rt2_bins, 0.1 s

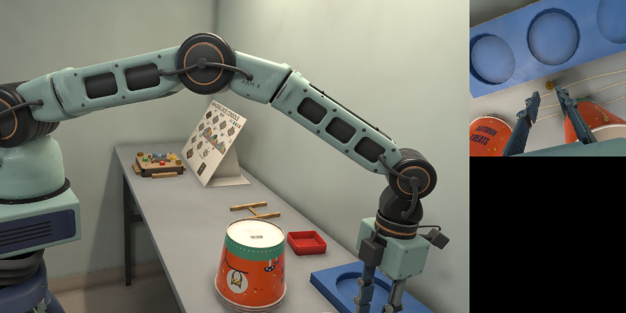R 491 -483 87, 0 1 -100, -25 -97 0, 40. Base. Camera -45 -739 543, 58 75 -31, 80 -59 7

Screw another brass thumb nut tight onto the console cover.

0 128 127 121 128 128 128 181 128 128 128
